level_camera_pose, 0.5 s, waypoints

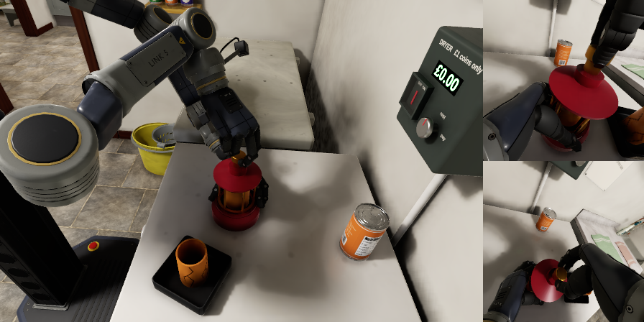R 11 371 443, 0 100 1, 71 0 -71, 22, tips 15 28 124, 24 66 125, 6 65 125, -10 43 56, -22 42 51. L 15 517 448, -8 64 -76, -100 -1 9, 96, tips 16 13 123, 21 -100 126, 5 -107 125, -11 -104 122, -28 -97 106. Base. Camera 556, 3 66 75, 100 -5 0
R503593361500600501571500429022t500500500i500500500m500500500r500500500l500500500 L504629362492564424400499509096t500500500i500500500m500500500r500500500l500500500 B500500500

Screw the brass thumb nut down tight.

R503593361500600500599500484033t500496500i501505500m500505500r500499500 L504630362493564424400500509087t492479504i499509502m500513502r500504501
